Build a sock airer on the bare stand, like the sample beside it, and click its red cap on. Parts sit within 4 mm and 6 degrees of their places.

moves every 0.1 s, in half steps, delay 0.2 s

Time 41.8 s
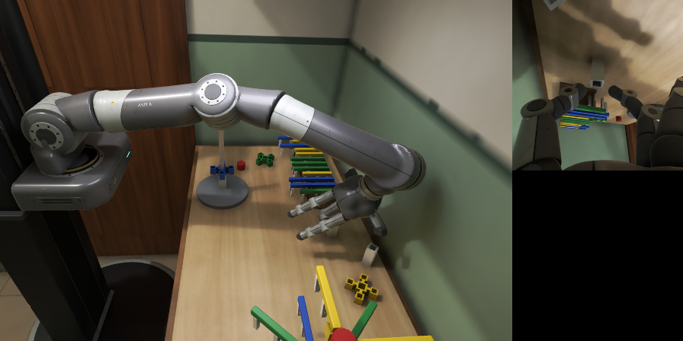C535 R563649412483588544407500463036t500469675i530622659m500528678r470625657e485575420

R501522502i500503497
R500514500
hold
Ri500503497
hold
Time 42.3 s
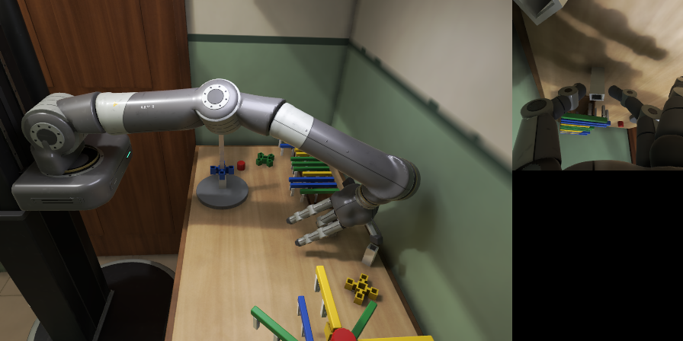C535 R563655412483588544407500464036t500469675i530622660m500528678r470625657e485578421

Rt500503500m500496500
Rt500511500m500489500
hold
Rt500501500m500499500
Rt500502499i500503497m500495498r500498502
Rt500505498i500499500m500489496r500493506
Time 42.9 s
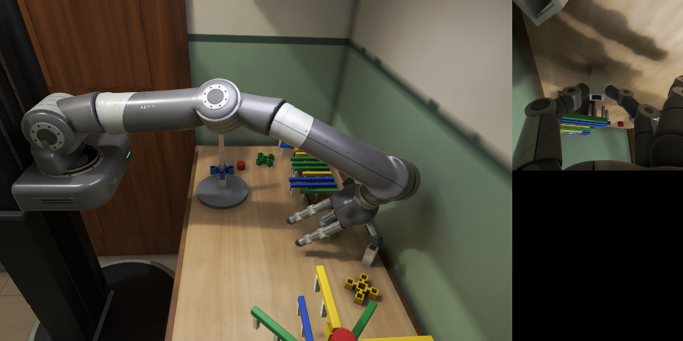C535 R563655412483588544407500464022t500476675i530621661m500521678r470625657e485578421

R500496500t500510497i500495504m500485495r500493506
R500478500i500494505r500492506
R500460500i500495504r500492506
R500454500i500496503r500492506
R500460500r500492505
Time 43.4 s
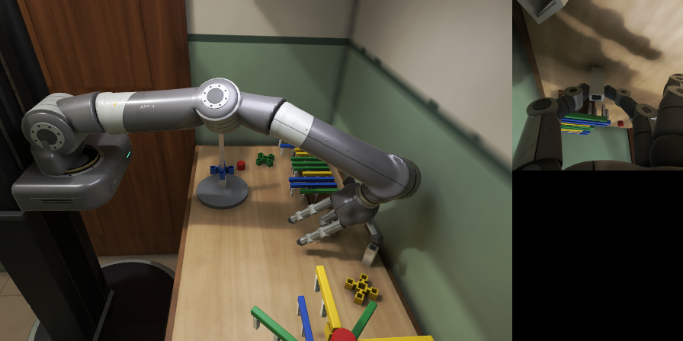C535 R563653412483588544407500464018t500477675i530613667m500518677r470618663e485577421

R500476500i500497502r500492505
R500492500500500500500r500492505
Rr500492505
Ri500499500r500492505
R496498501
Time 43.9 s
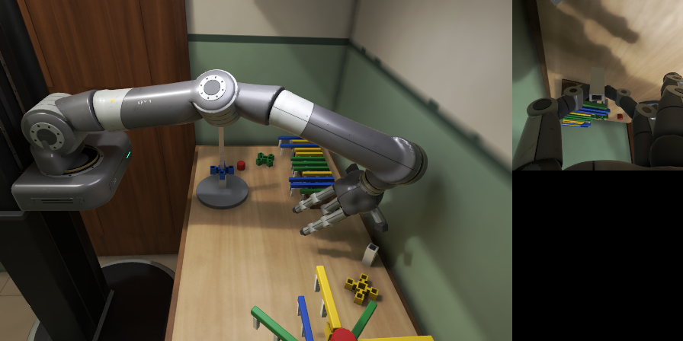C535 R563645412484588544407500464018t500477675i530608670m500518677r470606671e484573421

R489482506500496500500i500498501
R478464511500492500500i500494503r500499500
R457444524500480500500
R438432535500468500500
R426426543498460501500i500495503r500498501
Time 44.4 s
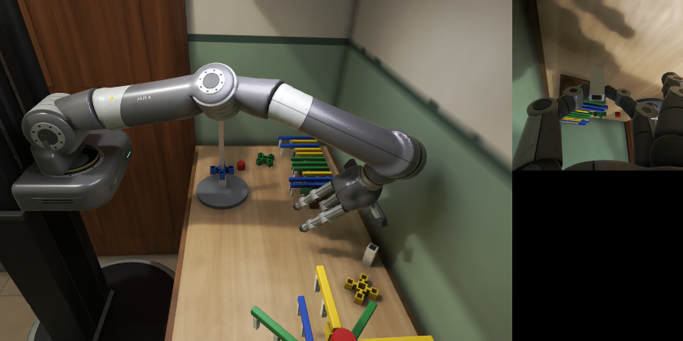C535 R560641413482588544408501462018t500477675i530606671m500518677r470598676e483568424

R418426545499456503500i500495502r500497501
R415428549499456503500
R415430549499458503500
R415430549499460503500i500498501
R415432549499460503500
